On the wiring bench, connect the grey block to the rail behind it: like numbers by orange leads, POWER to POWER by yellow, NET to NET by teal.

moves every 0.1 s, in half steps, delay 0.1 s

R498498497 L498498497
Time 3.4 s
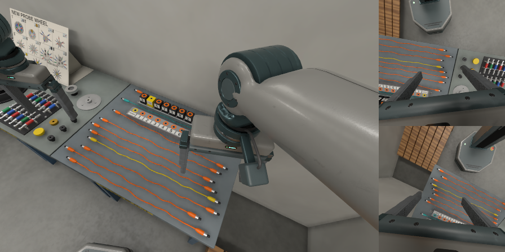C552 R523597290500600500401500512128e550514211 L399613343500600500401500512128e317559324

B503498495
B512494481
L500500500 B523488464
B532482450
B537479441
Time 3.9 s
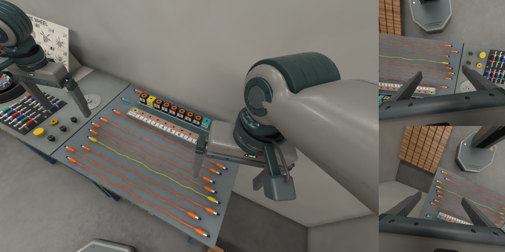C552 R533596286500600500402500520128e554514207 L414613348500600500402500520128e328559333

B539477437
R498496494 B538478439
L495492491 B532482448
B523487461
B513493478
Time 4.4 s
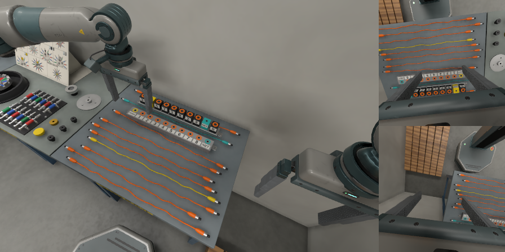C552 R566597272499600500409499541128e568515188 L463613358499600500409499541128e375559362

hold
hold
hold
hold
hold
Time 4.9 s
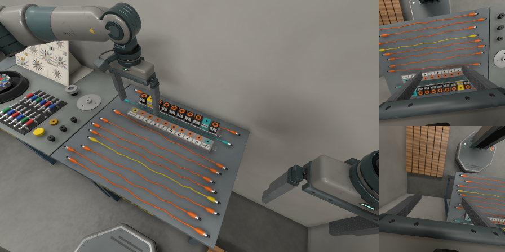C552 R567596269500600500410500543128e569514185 L466613358500600500410500543128e383558366

hold
hold
hold
E502501
E519505
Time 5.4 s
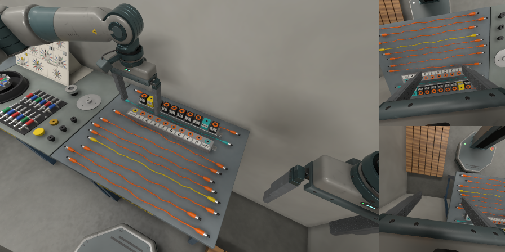C552 R568596270500600500410500543128e569514185 L467613358500600500410500543128e383559366

E546512
E574519
E586522
E576520
E549513
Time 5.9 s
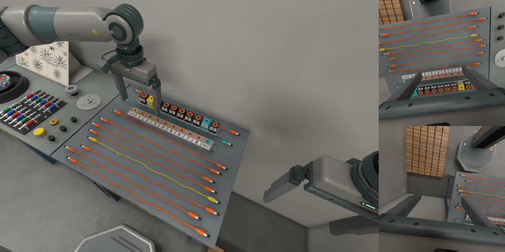C552 R568597270500600500410500543128e569514185 L467613358500600500410500543128e383559366

R497498499
hold
hold
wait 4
R499498498
R501500497502500499500
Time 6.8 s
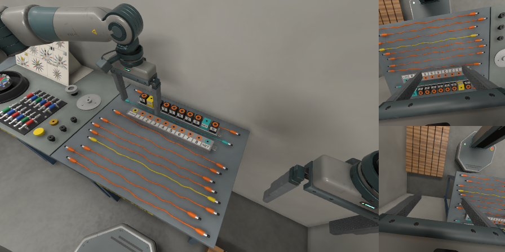C552 R568597270500600500410500543128e569514185 L467613358500600500410500543128e383559366

R505504497
R509508496505502497500
R515510495507502497500
R520514495508502494500
R524518495508502494500
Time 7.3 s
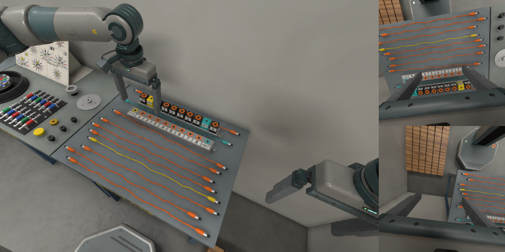C552 R570598269501600502410499543128e570517183 L467613358500600500410500543128e383559366

R527522496510502493500
R529526500513502494500
R529530500514502493500
R532534503516502492500e511546473
R531538505517500490500e511552473
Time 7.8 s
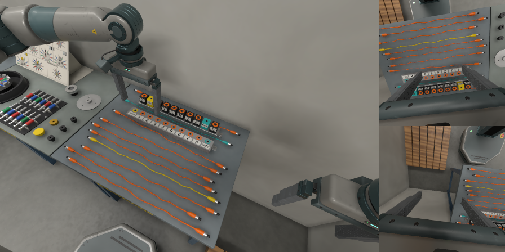C552 R576603269505599510410500545128e572525177 L467613358500600500410500543128e383559366

R529540511519500489500
R527544514520498491500
R524546522522498490500
R519548531524496491500
R512548539526494490500e516590482
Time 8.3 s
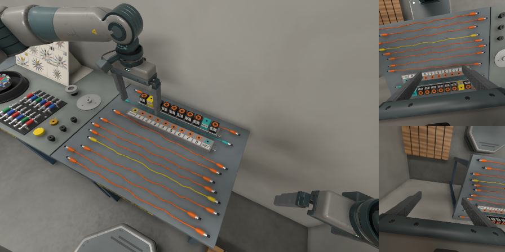C552 R583613272511596524410499544128e575538171 L467613358500600500410500543128e383559366

R503548549528490489500e516602488
R494546562531486485500e516608497
R487544575531478481500e516612506
R478538584533472476500
R470528587532464469500e511604519
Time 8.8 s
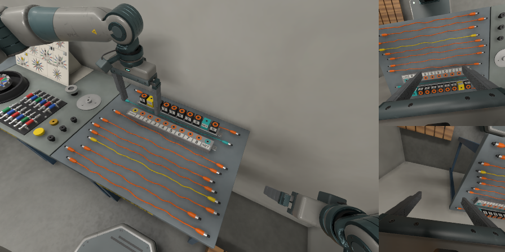C552 R584623283516588544407499536128e578558169 L467613358500600500410500543128e383559366

R465518585530454461500e507588519
R465506581527446450500e505572520
R465494576525440440500e503558516
R465478572525436431500e502542513
R464462570526434424500e501532511
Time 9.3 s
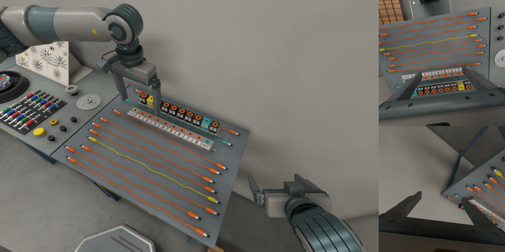C552 R578627303521569569404528501128e579575172 L467613358500600500410500543128e383559366

R461444572530432419500e500526509
R457420578539432418500e501522506
R448398582547434421500e502522513
R438384580553438429500e503526516
R429376574555440439500e505528524
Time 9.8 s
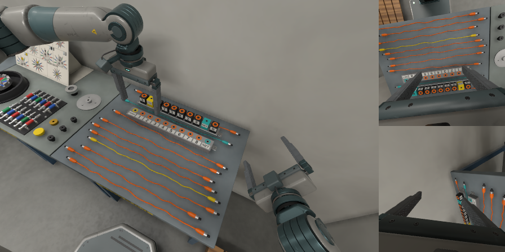C552 R571615317515541590438575477128e580580174 L467613358500600500410500543128e383559366

R423374561555442448500e505532529
R415380549551442454500e506532537
R408390535548444457500
R402406522545442459500
R400426509538442458500e508528549
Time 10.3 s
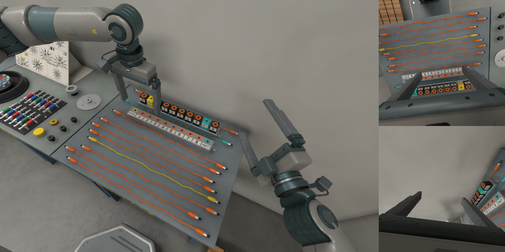C552 R553588331479501598483598495128e581585180 L467613358500600500410500543128e383559366

R400446499533442453500
R397472489527442450500
R400496481523442445500
R404520475521442437500
R410542469521442428500
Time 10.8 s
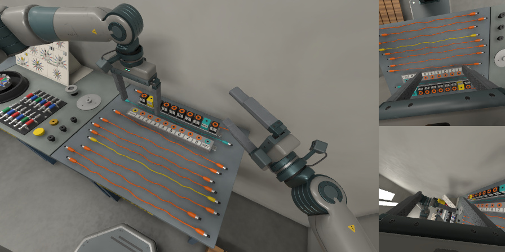C552 R532580330440496580517597517128e582589190 L467613358500600500410500543128e383559366

R415564465522440421500
R425582463525438413500e507494576
R439596460529436407500e507486576
R457604461534434404500e505482577
R472606460539432404500e504476573
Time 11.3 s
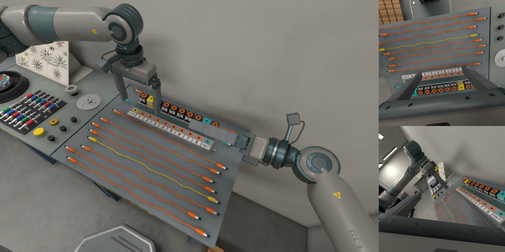C552 R517596323418529549554567550128e584589204 L467613358500600500410500543128e383558366

R490600465541430408500e502472574
R505592469538428411500e502466570
R520582473534428418500e500466566
R533572476529430422500e499468558
R543560480526432428500e497468555
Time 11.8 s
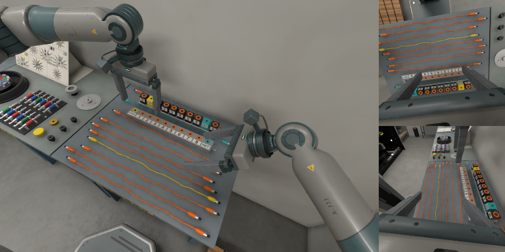C552 R516615317429566526547517587128e585583218 L467613358500600500410500543128e383559366

R551550482521434432500e497466550
R558540486516436435500e497460550
R564528490513438439500e495462546
R565518493510442442500e493464545
R567508497506446446500e495464540
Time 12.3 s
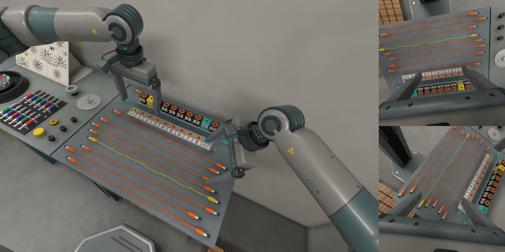C552 R528626313463592510496487599128e584575227 L467613358500600500410500543128e383559366

R567504497503450450500e495462536
R564496499500454453500
R560488500499460456500
R555484500499464461500
R551484500496468464500e495474522
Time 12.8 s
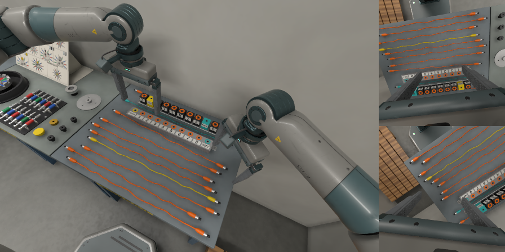C552 R542627313494600505459493591128e583568233 L467613358500600500410500543128e383559366

R547482500496472469500e494474520
R540482501496476473500e495474518
R533484500496480478500
R525484501496484482500
R518486500498488486500
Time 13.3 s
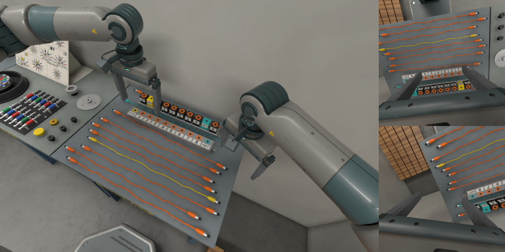C552 R552624313514599503442506581128e582563236 L467613358500600500410500543128e383558366

R512488501499492489500
R506492499499496494500
hold
hold
hold
hold
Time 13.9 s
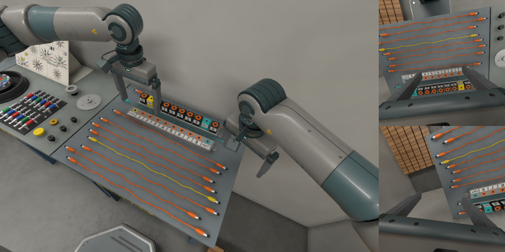C552 R554622314519598502439510578128e582561237 L467613358500600500410500543128e383558366

hold
R495496498
R494496496
hold
R496496497
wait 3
R498498505501504497460 L493502508503494501460
R500500513500508496460 L487506519507488501460
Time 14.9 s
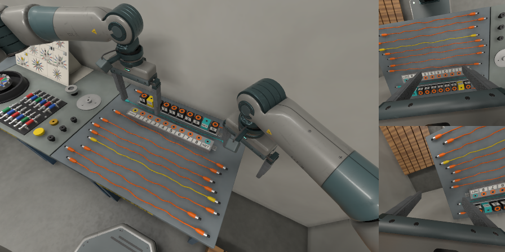C552 R554622313519598502439510579128e582561237 L467613358500600500410500543128e383558366

R499504527503516492460 L476512538513478505460
R503508539504522489460 L466516554519468507460
R502508546504526489460 L459520563521462508460
R505508548505528487479 L456520567521458508473
R503508549505530487500 L455520570523458507500
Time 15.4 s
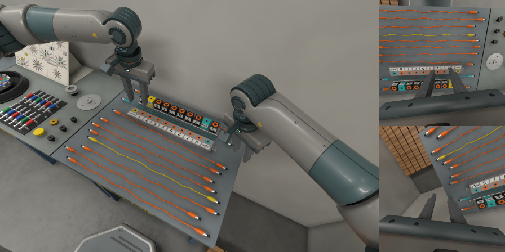C552 R555623319524597501449512585037e580562244 L462616367496600509404493527044e381558366

R505508548505530487500 L455518570524458509500
R503508549505530487500 L455520568524458509500e496494500
R505508548507530486500 L455520568524458509500e499478498
R503510547507530486500e467492562 L455520568524458509500e501476497
R504510547507530486500e464480564 L455518568524458509500
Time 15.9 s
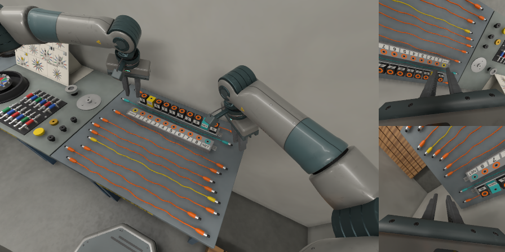C552 R556626330533594498470513595027e575562257 L454621381485596522401486494027e379556366

R503508549505530487500e460480565 L455518568524458509500
R505506548505530487500e458494566 L455518568526458508500
R505506548505530487500e458504562 L454520566524458509500e515506499
R504508547507530486500e456498561 L453520564524458509500e523492498
R504508547507530486500e452488562 L453518564524460509500e525492497
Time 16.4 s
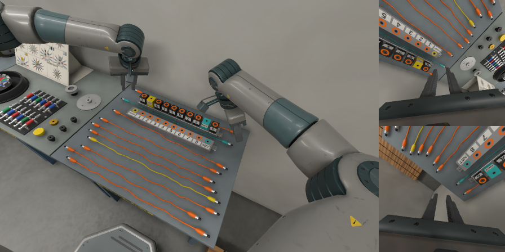C552 R557628340541591492493512599027e567560269 L444625396470590531409483462027e380555366

R503510545507528486500e451494561 L455518563524460509500
R503516545505528487500e448506562 L456524561524460509500
R503528543505528487500 L458536557524458509500
R503548539505528487500 L462554551524458509500
R502566532505528487500 L468572544524460509500
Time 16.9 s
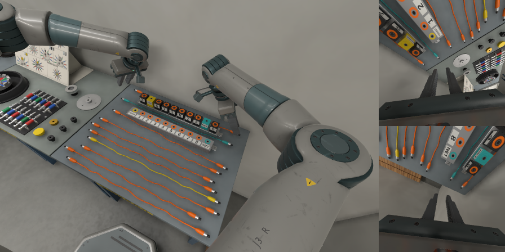C552 R559632350547587485516508598027e557560281 L435631410455583534426487434027e385556366

R501590526505528487500 L472592535524462509500
R501606522506526488500 L478606528524464509500
R501606515506524488500 L482608522521468508500
R499596512505520491500 L485596516518472505500
R499572507505514491500 L489570510512480503500
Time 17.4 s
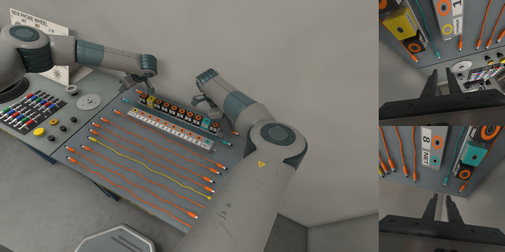C552 R559650357550583477536503593027e547572291 L429650418440574531449495414027e396571364

R497546504504508494500 L494546505510486502500
R498522501503504496500 L496524502
hold
hold
hold
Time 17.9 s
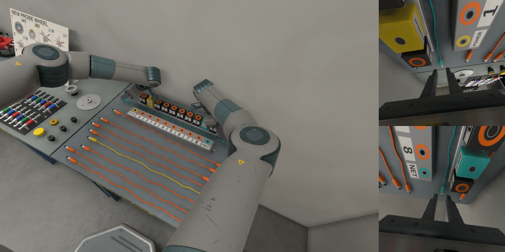C552 R559661358552582475543500590027e542579295 L428660420436571529458500409027e402580361

R499498498
hold
hold
L498496496
R501498497
L497494495
L498496496
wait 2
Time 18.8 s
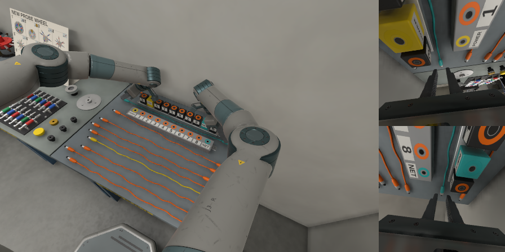C552 R559661358552582475543500590027e542579295 L428660420436571530458500409027e402580361

R498508496502500504500 L498508496
R498518496503500507500 L498520496500502500500
R500530496504502509500 L498532496
R501536497505502511500 L499536498
R499532498505502511500 L499532498500502500500
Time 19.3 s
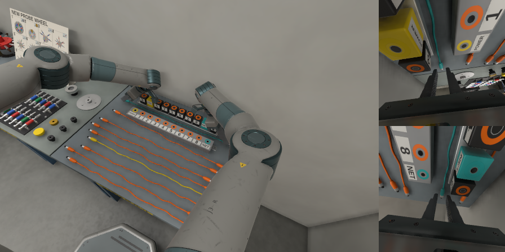C552 R560664358549584476543500590027e543581294 L428664419436571530458500409027e402582361

R496524497 L501524497
R496512497 L501512497
hold
hold
R499498498501500502473 L498500496502500499473
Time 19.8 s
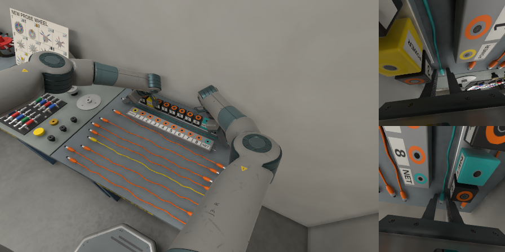C552 R560669358545586478544500590027e543583293 L428668420436571530457500410027e404585360

hold
hold
hold
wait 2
R498480496 L496480497
R498458496 L496458497
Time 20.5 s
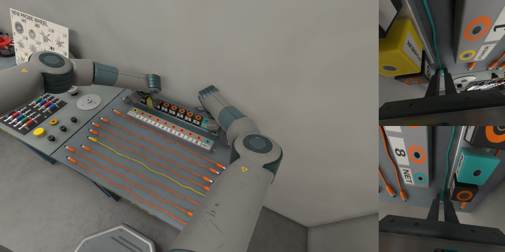C552 R560669358544587478544500590013e544583292 L429668419436570531457500410013e404585360

R497420499 L499420498499500498500
R496390497504500503500 L505390496497500495500
R494378496509502514500 L517378490493498486500
R491382495516504524500 L535380481490496474500
R490394494520506533500 L552390475487494464500
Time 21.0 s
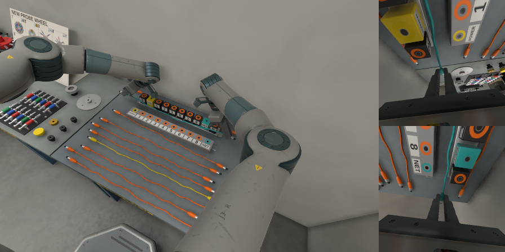C552 R559653358543588480544499590013e549574290 L430653419439573530456501410013e398574363

R486404493524506537500 L568402470487492458500
R482422495526506541500 L581418466485492454500
R478438495527506543500 L594434460485492454500
R473460495527506543500 L609454455485494454500
R469474495527506543500 L623468451485494454500
